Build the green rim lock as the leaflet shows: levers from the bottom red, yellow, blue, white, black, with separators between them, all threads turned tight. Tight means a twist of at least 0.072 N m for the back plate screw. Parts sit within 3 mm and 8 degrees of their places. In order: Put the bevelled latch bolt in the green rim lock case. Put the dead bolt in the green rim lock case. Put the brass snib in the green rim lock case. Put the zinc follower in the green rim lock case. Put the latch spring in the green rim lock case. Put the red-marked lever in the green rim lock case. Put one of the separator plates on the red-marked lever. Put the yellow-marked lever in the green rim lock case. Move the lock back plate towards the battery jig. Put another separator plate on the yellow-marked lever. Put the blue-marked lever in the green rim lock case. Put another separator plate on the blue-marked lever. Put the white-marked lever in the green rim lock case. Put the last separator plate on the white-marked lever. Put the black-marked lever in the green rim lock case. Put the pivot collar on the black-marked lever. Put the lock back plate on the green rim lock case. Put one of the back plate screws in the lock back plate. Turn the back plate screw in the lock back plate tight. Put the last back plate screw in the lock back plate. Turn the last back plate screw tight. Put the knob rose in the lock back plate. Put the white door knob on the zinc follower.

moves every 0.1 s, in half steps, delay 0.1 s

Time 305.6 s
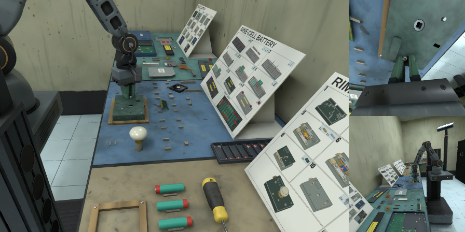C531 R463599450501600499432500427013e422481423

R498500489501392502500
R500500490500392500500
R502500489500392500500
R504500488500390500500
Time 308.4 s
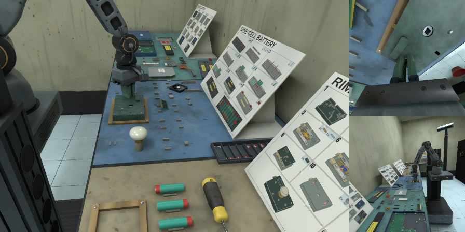C531 R464600450500600499434499425008e423481423

R509498506500600500500
R505498504500562500500
R501498502499522498500
hold
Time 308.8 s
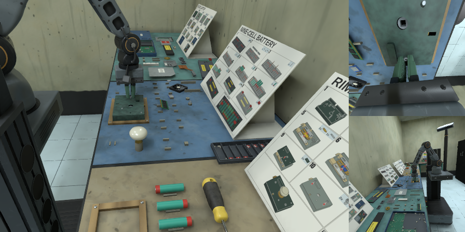C531 R465600451500600499404499473008e424481424

hold
R498498501500498500510
R498498501500498500505
R500498500500500500500
hold
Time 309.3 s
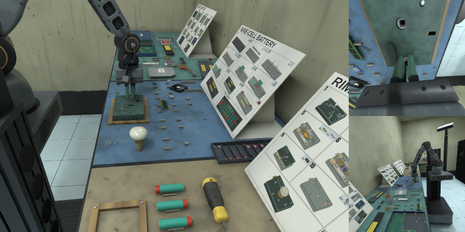C531 R465600451500600499404500473008e424481424

hold
hold
R498500501500492500500
R493500497500454500500
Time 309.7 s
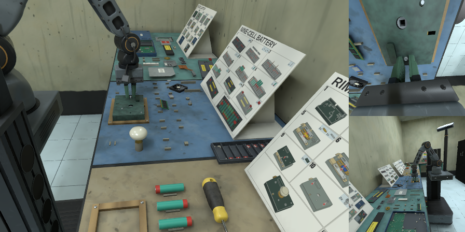C531 R465599451500600499404500474013e424481424

R489500495500412500500
R490500492500396500500
R493500493500392500500
R494500492500392500500
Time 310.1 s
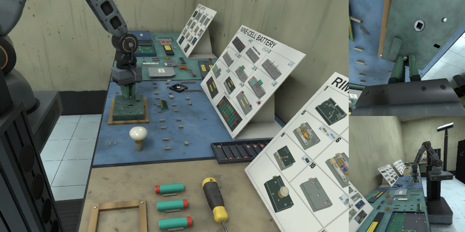C531 R463599450501600499432500426013e422481423

R498500489500392500500
R499500488498392501500
R501500487498394501500
R503500491500392500500
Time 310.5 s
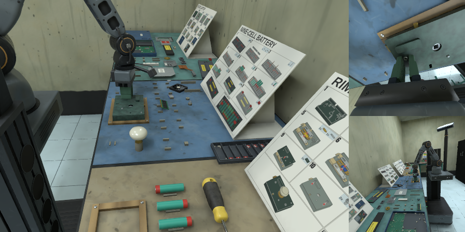C531 R462599448501600499509499400013e422480422

R506500491500392500500
R507500493500392500500
R510500493500392500500
R512500497500390500500
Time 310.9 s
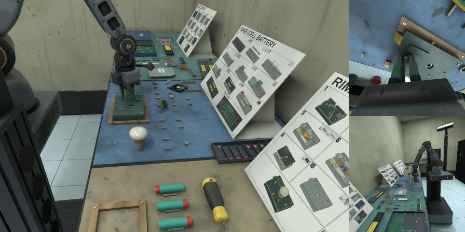C531 R464599446501600500579499439013e423480421

R512500499498398501487
R507500500498436501500
R502500499500480500500
hold
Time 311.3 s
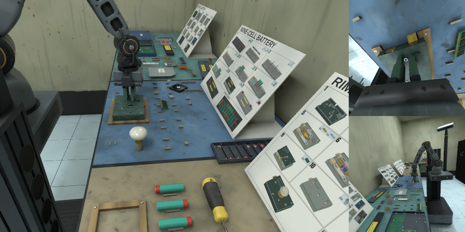C531 R466599445500600500600500503009e424480420

R499500498500508500500
R496500501500546500500
R491500501500588500500
R489500502500606500500
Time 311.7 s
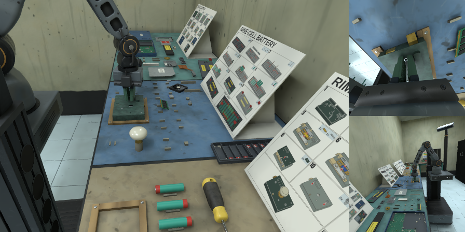C531 R465599445500600501599500489008e424480420

R491500504500608500500
R490500507500606500500
R491500508500608500500
R495500511500608500500
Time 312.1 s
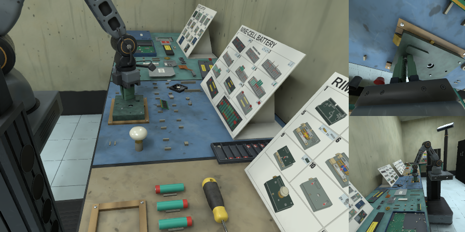C531 R463600446501600500560499420008e422480421

R497500509501608502500
R498500511503610501500
R501500512500608500500
R502500511500608500500
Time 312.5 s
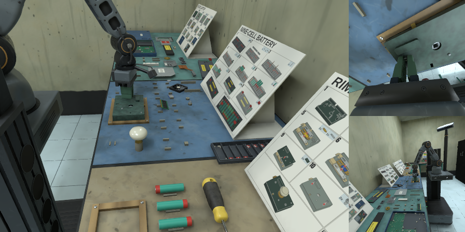C531 R463600448501600499481500402008e422480422

R507500510500610500500
R507500507502608499500
R507500507502600499500
R505498504500562500500
